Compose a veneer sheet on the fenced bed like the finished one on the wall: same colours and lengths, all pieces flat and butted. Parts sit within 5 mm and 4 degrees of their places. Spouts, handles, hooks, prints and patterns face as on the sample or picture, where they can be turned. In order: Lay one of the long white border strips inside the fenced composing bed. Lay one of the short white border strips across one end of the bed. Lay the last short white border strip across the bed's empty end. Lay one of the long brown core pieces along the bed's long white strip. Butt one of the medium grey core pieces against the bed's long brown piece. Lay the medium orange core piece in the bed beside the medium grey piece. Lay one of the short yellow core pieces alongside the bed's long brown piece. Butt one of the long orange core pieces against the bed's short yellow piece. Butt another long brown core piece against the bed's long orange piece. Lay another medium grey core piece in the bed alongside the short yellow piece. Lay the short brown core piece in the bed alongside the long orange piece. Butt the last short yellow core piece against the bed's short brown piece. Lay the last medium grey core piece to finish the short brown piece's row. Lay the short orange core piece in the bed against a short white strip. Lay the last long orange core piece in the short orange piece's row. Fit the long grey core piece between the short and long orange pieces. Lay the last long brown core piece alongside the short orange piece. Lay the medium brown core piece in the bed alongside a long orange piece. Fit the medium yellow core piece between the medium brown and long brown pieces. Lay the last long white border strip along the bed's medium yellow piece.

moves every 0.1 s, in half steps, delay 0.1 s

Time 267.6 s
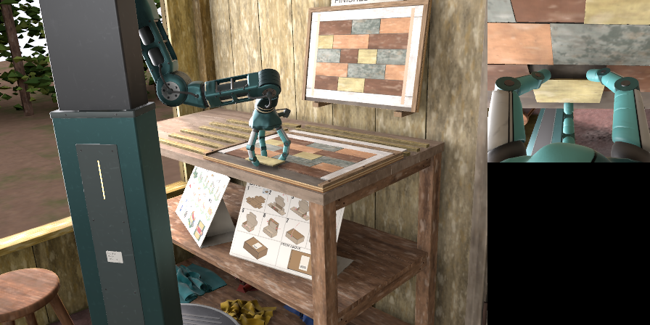C517 R510608606500600500522500402069t500458652i536521652m462522653e448549595

Rt500496501i504502501
Rt500498500
hold
hold
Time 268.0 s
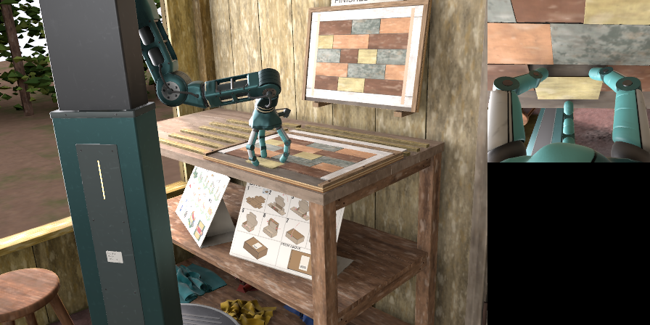C517 R510608606500600500522500402076t500454653i540523653m460523652e448549595

R498498498504500496500
R498494496511502487500
R502494502513502485500
R511496511
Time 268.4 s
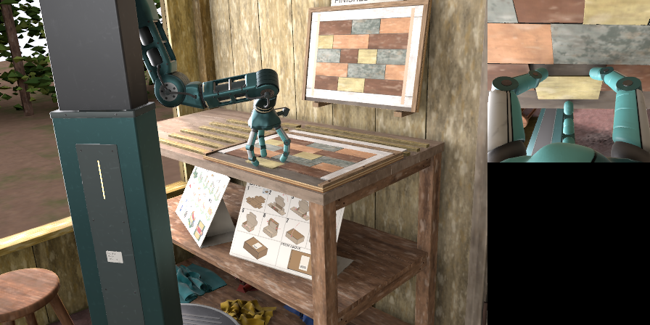C517 R510607606504600503522503402076t500454652i540523653m460523652e446550595

R520500518
R522500520
R515502515
R509500507
